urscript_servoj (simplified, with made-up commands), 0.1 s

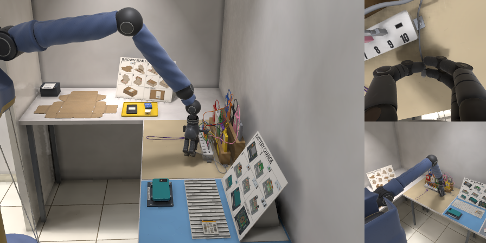R joints 2 106 -76 76 -18 28 -80, 192 -1081 38, 1 -1 -100, -97 25 -2, 0, tips 0 -13 158, 15 5 159, -15 12 159. Torso joints 852. Base. Camera -1538 -1182 1012, 91 8 -42, 10 -99 3
servoj([0.0423, 1.8519, -1.3183, 1.3336, -0.3089, 0.4847, -1.3988])
rq_move(255)
set_thumb([0.000, -0.013, 0.158])
set_index([0.015, 0.005, 0.159])
set_middle([-0.015, 0.012, 0.159])
set_torso([0.852])
set_base([0.000, 0.000, 0.0000])

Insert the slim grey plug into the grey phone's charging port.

servoj([0.0467, 1.9532, -1.3567, 1.4422, -0.2172, 0.3861, -1.4724])
set_thumb([0.000, -0.010, 0.157])
set_index([0.015, 0.003, 0.158])
set_middle([-0.015, 0.008, 0.158])
